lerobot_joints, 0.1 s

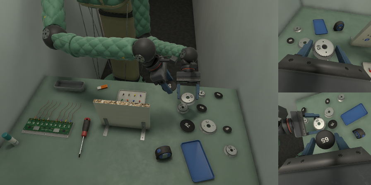R joints 57 -16 -74 74 61 -73 162, 600 535 243, -8 51 -86, 99 15 0, 64. L joints -6 -2 46 120 37 -63 137, 556 625 129, 85 16 -50, 12 -99 -11, 76. Torso joints 856. Camera 1135 583 843, -59 -21 -78, -28 96 -5
{"right_j1.pos": 57.0, "right_j2.pos": -16.2, "right_j3.pos": -73.5, "right_j4.pos": 74.1, "right_j5.pos": 60.5, "right_j6.pos": -73.3, "right_j7.pos": 162.0, "right_grip.pos": 58, "left_j1.pos": -5.9, "left_j2.pos": -1.5, "left_j3.pos": 46.3, "left_j4.pos": 119.8, "left_j5.pos": 36.9, "left_j6.pos": -63.0, "left_j7.pos": 137.3, "left_grip.pos": 69, "t1.pos": 855.8}

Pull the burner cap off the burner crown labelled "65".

{"right_j1.pos": 57.0, "right_j2.pos": -16.2, "right_j3.pos": -73.5, "right_j4.pos": 74.2, "right_j5.pos": 60.5, "right_j6.pos": -73.3, "right_j7.pos": 162.0, "right_grip.pos": 49, "left_j1.pos": -3.7, "left_j2.pos": -2.9, "left_j3.pos": 50.5, "left_j4.pos": 116.5, "left_j5.pos": 33.3, "left_j6.pos": -59.1, "left_j7.pos": 139.7, "left_grip.pos": 60, "t1.pos": 855.9}
